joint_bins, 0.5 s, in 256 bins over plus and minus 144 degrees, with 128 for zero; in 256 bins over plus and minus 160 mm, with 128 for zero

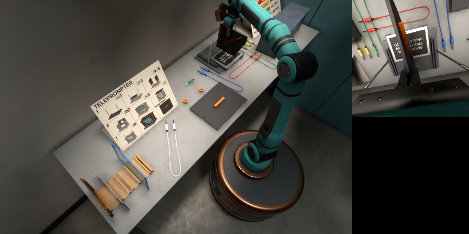R joints 40 6 89 0 86 -29, 561 -428 201, -1 0 -100, 19 98 0, 5. Base. Camera 216 742 1058, 29 -46 -84, -85 -53 0

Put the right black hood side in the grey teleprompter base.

132 135 120 128 129 124 0 128 128 128
